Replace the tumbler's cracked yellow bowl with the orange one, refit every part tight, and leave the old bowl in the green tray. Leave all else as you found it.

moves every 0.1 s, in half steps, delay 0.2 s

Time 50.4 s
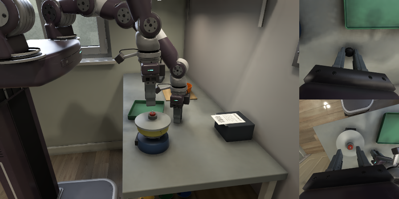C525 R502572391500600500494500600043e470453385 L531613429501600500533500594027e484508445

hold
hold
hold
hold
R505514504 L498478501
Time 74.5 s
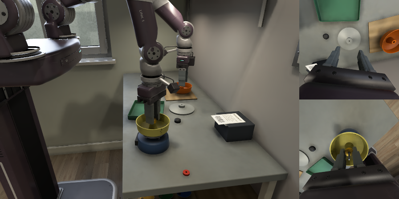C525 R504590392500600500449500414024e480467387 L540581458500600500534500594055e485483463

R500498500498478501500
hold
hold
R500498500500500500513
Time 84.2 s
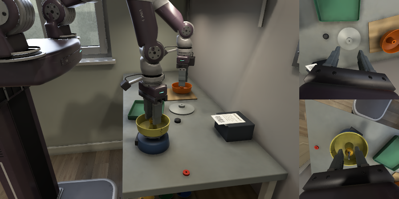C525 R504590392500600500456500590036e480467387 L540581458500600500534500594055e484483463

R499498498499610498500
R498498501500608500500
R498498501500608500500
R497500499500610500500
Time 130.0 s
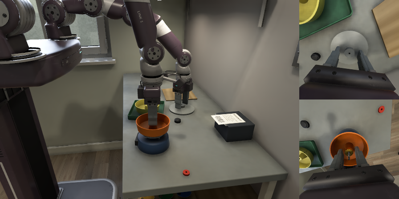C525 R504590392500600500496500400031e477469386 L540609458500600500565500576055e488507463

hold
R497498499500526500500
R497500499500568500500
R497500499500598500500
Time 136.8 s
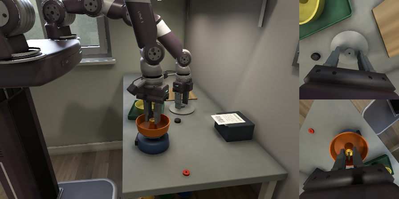C525 R504590392500600500413500550024e477469387 L540609458500600500565500576055e488507463

R497520499500566500500
R497522499500580500500
R497522499499582498500
R497522499499572498500
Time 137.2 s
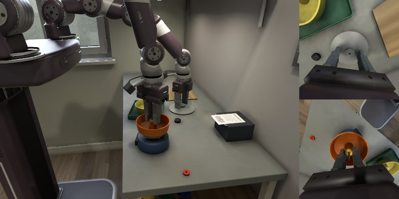C525 R504590392500600500429500570024e478469387 L540609458500600500565500576055e488507463

R497522499500560500500
R497522499500556500500
R497522499500552500500
R497522499500534500500
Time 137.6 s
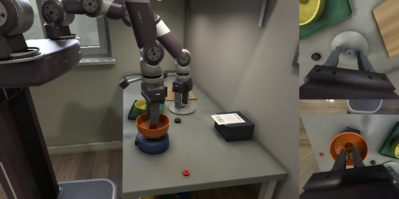C525 R504590392500600500480500598024e478469386 L540609458500600500565500576055e488508463

hold
hold
R497522499500536500500
R497522499500564500500
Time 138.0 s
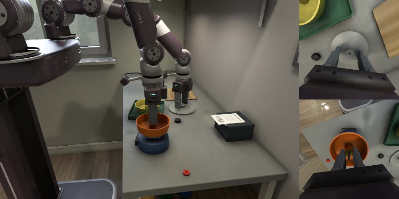C525 R504590392500600500500500600024e478469386 L540609458500600500565500576055e488508463

R497522499500546500500
R497522499500518500500
R497522499500506500500
hold
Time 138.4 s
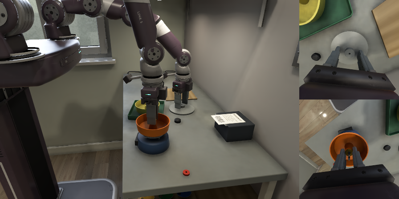C525 R504591392500600500529500596024e478469386 L540609458500600500565500576055e488507463

hold
R497522499500526500500
R497522499500544500500
R497522499500534500500
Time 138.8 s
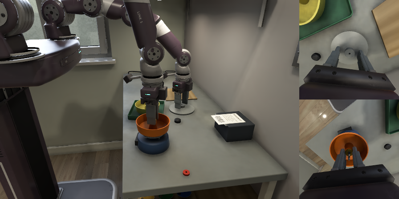C525 R504591392500600500537500593024e478469387 L540609458500600500565500576055e488507463

hold
hold
R497522499500528500500
R497522499500548500500
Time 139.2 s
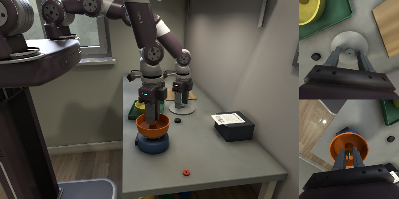C525 R504591392500600500548500588024e478469387 L540609458500600500565500576055e488507463

R497522499500536500500
R497522499500518500500
hold
hold
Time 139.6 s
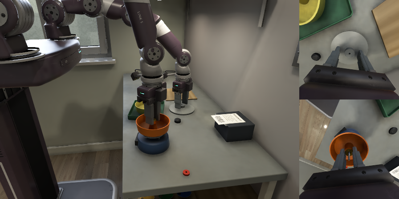C525 R504591392500600499564500576024e478469387 L540609458500600500565500576055e488507463

R497512499500506500524 L500500500500500500460
R497502499 L500500500500500500460
L500498500500500500460
L497498499500500500490
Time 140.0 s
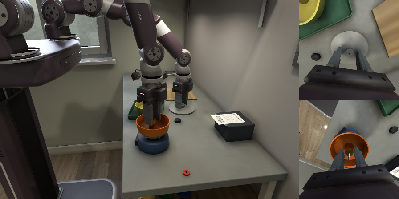C525 R504591392500600499566501575048e478470387 L540609458500600500565500576031e488507463

R496496500 L494498499500500500490
L496498500500500500490
L498498501
hold
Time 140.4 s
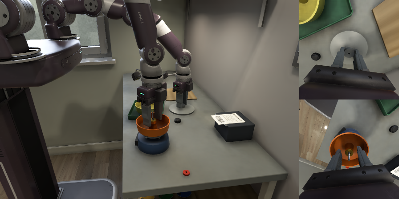C525 R504591392500600499567500574048e477469387 L540609458500600500565500576031e488507463

hold
hold
R497498499500500500460
R497498499500500500460
R498500501502500499460
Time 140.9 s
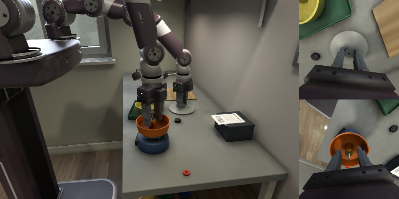C525 R504591392500600499567500574048e477469387 L540609458500600500565500576031e488507463

R497500499502500499490
R497506499500500500490
R497518499500500500490
R497524499502514499500
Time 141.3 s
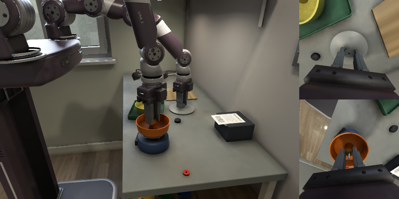C525 R504591392500600499567501574024e477469387 L540609458500600500565500576031e488507463

R497524499502540499500
R497524499500548500500
R497522499499530503500
R497522499
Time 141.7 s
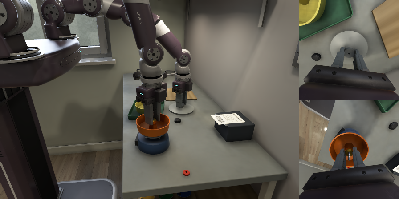C525 R504591392501600500578500563025e478470387 L540609458500600500565500576031e488508463

hold
hold
R497518499
R497516499502508499500
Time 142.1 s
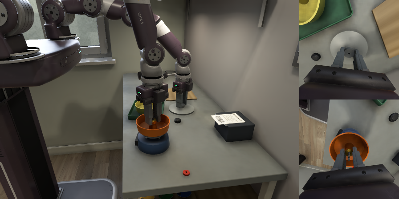C525 R504591392500600499582501557024e478470387 L540609458500600500565500576031e488508463

R498516501502526499500
R498516501500544500500
R498514501500534500500
R498514501
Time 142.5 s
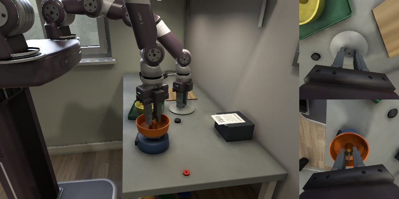C525 R504591392500600500590500544024e478470387 L540609458500600500565500576031e488508463

hold
hold
R497508499500506500524
R497502499
R498500501
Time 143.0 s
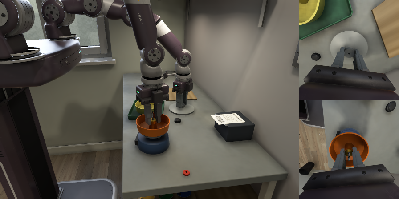C525 R504591392500600500592500540023e478470387 L540609458500600500565500576031e488508463

hold
hold
R497498499
hold
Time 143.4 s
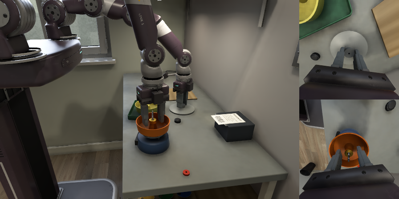C525 R504592392500600500593500538047e478470387 L540609458500600500565500576031e488507463

hold
R498486501500488500500 L497480499
R498472501500476500500 L497458499
R497462499500470500500 L497430495
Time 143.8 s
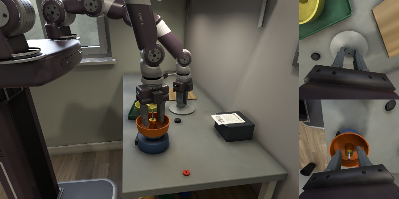C525 R504591392500600500591500541047e477469387 L540608458500600500565500576031e488505463

R497460499500466500500 L492412488
R499458498500464500500 L484410472
R499460498500464500496 L474418452
R500464496500464500500 L465432435
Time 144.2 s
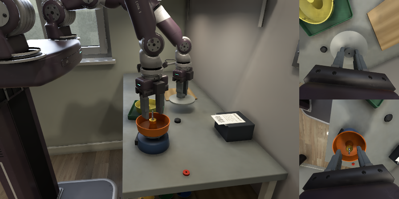C525 R504583392500600500580500560047e475464386 L539593456501600500565499576031e487494462

R505466490500464500500 L458440425
R518476472500466500500 L455450419
R528490455500466500500 L453456416498500501500
R536498446500464500500 L453462413
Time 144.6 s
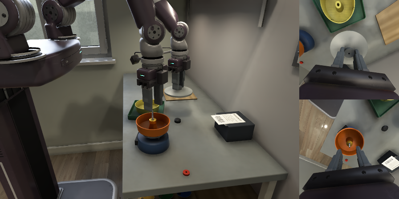C525 R506575389500600500558500581043e471457383 L530578440501600501565499576031e480475452

R540502441500464500500 L452470412
R539504439500464500500 L449480409
R537506443499464498500 L447488408
R531512449497464499500 L449494409
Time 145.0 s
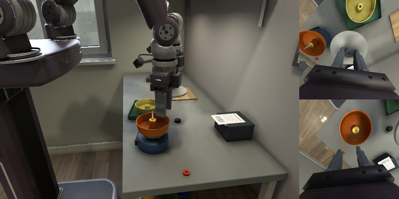C525 R514575378500600501537499593043e474460377 L521572423501600501565499576031e474469445

R528520455497464499500 L449500409
R527526461499464498500 L450502411
R523534466499464498500 L453502416
R518540472499466498500 L463500436
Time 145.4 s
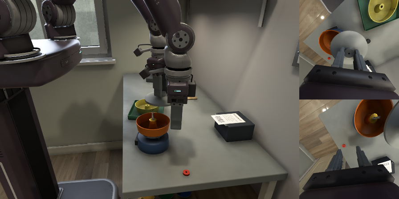C525 R521579367500600500510500599043e479465370 L510571403500600501565499576031e468468433

R515546479499466498500 L472500456
R511552484499464498500 L484498479
R508556487499464498500
R507558488499464498500 L498498501
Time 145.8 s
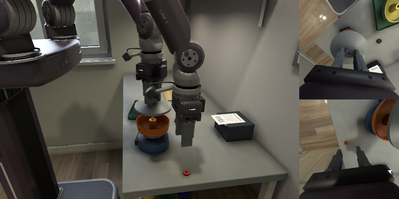C525 R525590360500600500480500598043e485477365 L503572391500600500565500576031e463470425

R505558490499466498500
R503552491500470500500
R503542493500476500500
R501522497499486498500
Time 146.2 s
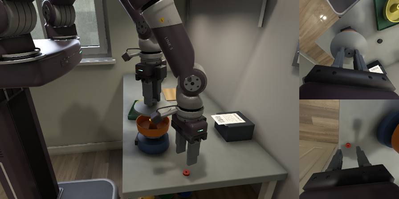C525 R527602358500600500458500591043e487486363 L503572391500600500565500576031e463470425

hold
hold
hold
R499498503
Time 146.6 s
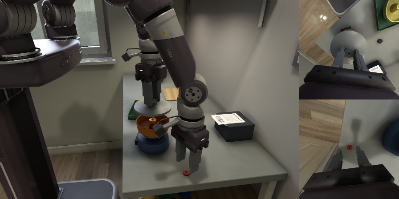C525 R527606357500600500450500586043e489491363 L503572391500600500565500576031e463470425

hold
R498498501
hold
hold
hold
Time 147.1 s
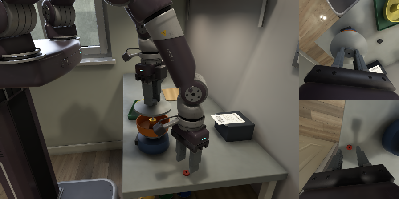C525 R528606357500600500450500587043e489491363 L503572391500600500565500576031e463470425

hold
L498498504
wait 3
L498510501
R498500501 L498522501
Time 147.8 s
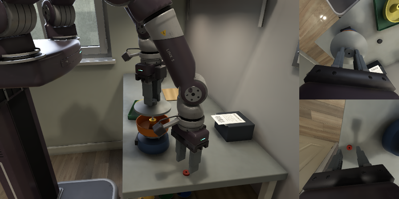C525 R528606357500600500450500587043e489491363 L503572391500600500565500576031e463470425

R498510501 L497524502
R497518502 L498522504
R498522504 L498518504
R499524503 L498516501
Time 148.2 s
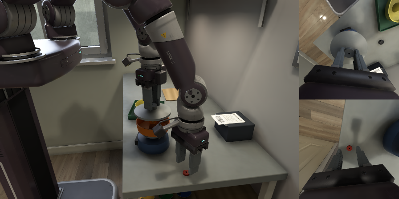C525 R527608357500600500450500587043e489492363 L503577391500600500565500576031e464473424

R498520501 L498516501
R498516501 L498514501
R498508501 L498508501
L497502502
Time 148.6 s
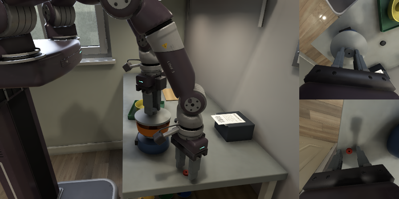C525 R528613357500600500450500587043e490497363 L503581391500600500565500576031e465476423

hold
hold
L498506501500502500500
L498514501500506500500
L498514501500518500500
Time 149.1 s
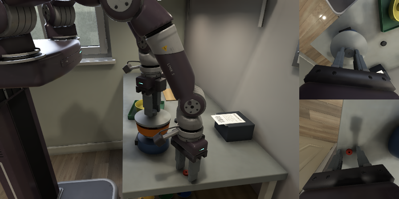C525 R528614357500600500450500587043e490498363 L503582391500600500565500576031e465477423

L498506501499530498500
L497502502499536498500
L497502502500536500500
L497504502501532502500
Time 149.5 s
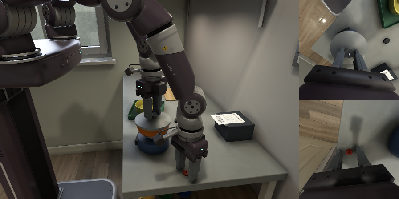C525 R528614357500600500450500587043e490498363 L503585391500600500577500564031e465479423

L497504502501526502500
L497502502500516500500
hold
hold
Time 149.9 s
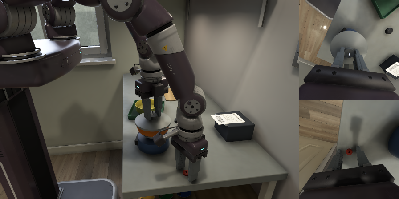C525 R528614357500600500450500587043e490498363 L503585391500600500588500547031e465479423

R498498501500500500460 L497502502500500500524
R498498501500500500460
R498498501500500500471 L498500501
hold
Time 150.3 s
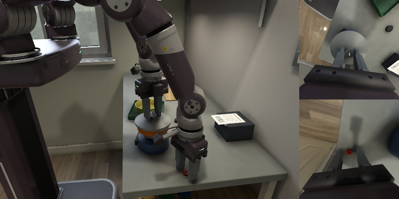C525 R528614357500600500450500587019e490499363 L503586391500600500590500544054e466480423

hold
hold
R498478501500502500500 L498478504500494500500
R497452502500506500500 L498460504500490500496
R494424506500512500500 L504448509500488500500
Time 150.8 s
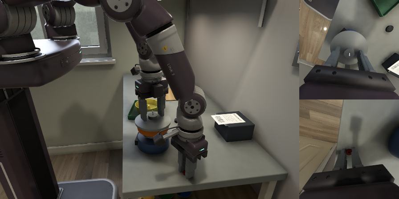C525 R528614357500600500450500587019e490499363 L503586391500600500589500545055e466480423

R492404513500514500500 L511446521500484500500
R487394520498514501500 L529464545500484500500
R481396529499514503500 L547488569500486500500
R470408546501516502500 L558502582500488500500
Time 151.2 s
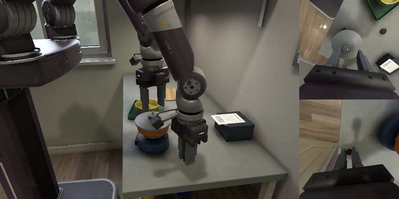C525 R527599358501600500457500590019e487485364 L504576393500600500585500553051e464472425

R458424560501516502500 L557508585500488500500
R447448577501516502500 L553522582500486500500
R439472587501516502500 L552538576499484498500
R439490590501516502500 L545558566501484497500
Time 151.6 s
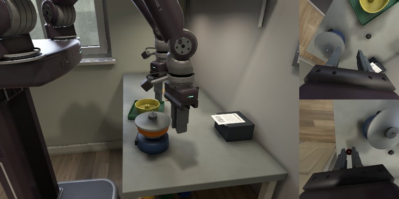C525 R520578369501600500469501595019e477463373 L518576411499600500578501562051e473474437

R441500586501514502500 L537574557501484497500
R452502569501510502500 L529582545502486499500
R465502549501508502500 L521582536502486499500
R481500526 L515566524501490497500
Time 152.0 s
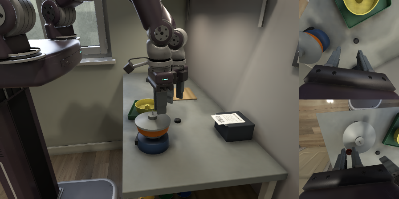C525 R507577387501600499480501598019e472458384 L528589425499600500570501571051e481488444

L508548516499494498500
L504524509499496498500
R497500499
hold
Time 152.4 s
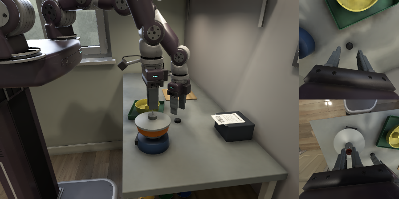C525 R504577392500600500482500598019e471458386 L531603430499600500565501576051e483498446

hold
hold
hold
R498506501 L497514499
R498514501 L496528498
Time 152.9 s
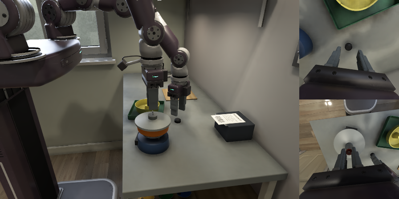C525 R504577392500600500482500598019e471458386 L531603430500600500565500576051e483498446

R498516501 L496532498
R498514501 L496532498
R498514501 L496528500
R498514501 L497522502
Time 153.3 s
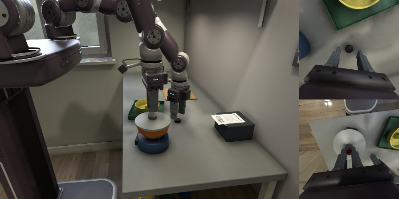C525 R504580392500600500482500598019e473460386 L531608429500600500565500576051e484503445

R498514501 L498512501
R498512501
hold
R497502499
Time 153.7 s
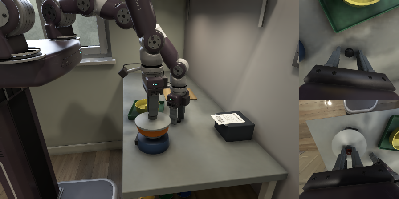C525 R504583392500600500482500598019e474463386 L531613429500600500565500576051e484508445

hold
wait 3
L499498498
hold
hold
